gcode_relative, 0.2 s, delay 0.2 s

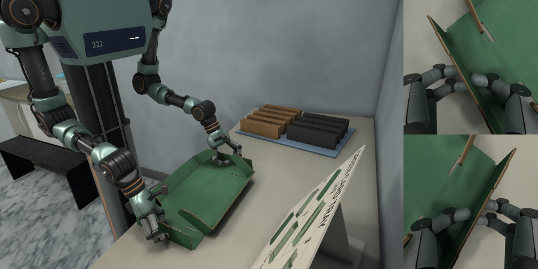R 439 -200 7, 47 9 -88, 61 -75 25, 6, tips 0 -8 126, 12 22 132, -12 7 127. L 402 196 7, 48 0 -88, -46 -85 -25, 6, tips 0 9 126, 12 -21 132, -12 -7 127. Base. Camera 876 -508 547, -59 68 -43, 78 62 -9

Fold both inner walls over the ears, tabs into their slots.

T1 G91 G1 X-0.3 Y3.4 Z-0.2 A0.0 B0.0 C0.0 S0.0
T1 M100 (index) 0.0 0.4 1.0
T2 G91 G1 X0.2 Y-3.6 Z-1.1 A-0.9 B0.2 C0.1 S0.0
T2 M100 (thumb) 0.0 1.4 0.2
T2 M100 (index) 0.0 -1.0 0.5
T2 M100 (middle) 0.0 -1.3 0.6
